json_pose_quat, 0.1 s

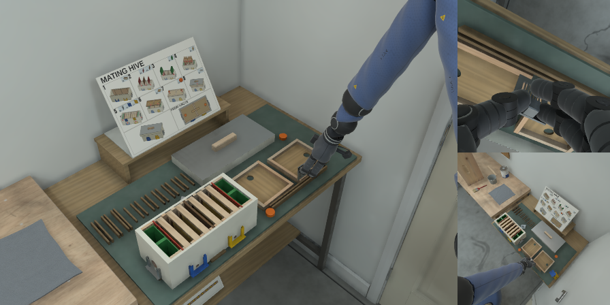R 39 -869 120, 11 -34 -93, 80 59 -12, 2, tips 0 -15 176, 15 6 176, -15 14 179. Base. Camera 818 -18 1189, -36 -65 -66, -87 49 -1
{"arm": {"position": [0.039, -0.869, 0.120], "rotation": [0.125, 0.436, 0.881, -0.130], "gripper": 0.002, "thumb": [0.000, -0.015, 0.176], "index": [0.015, 0.006, 0.176], "middle": [-0.015, 0.014, 0.179]}, "base": [0.000, 0.000, 0.000]}

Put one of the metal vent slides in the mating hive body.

{"arm": {"position": [0.080, -0.864, 0.141], "rotation": [0.119, 0.476, 0.860, -0.139], "gripper": 0.000, "thumb": [0.000, -0.013, 0.176], "index": [0.015, 0.007, 0.176], "middle": [-0.015, 0.007, 0.177]}}
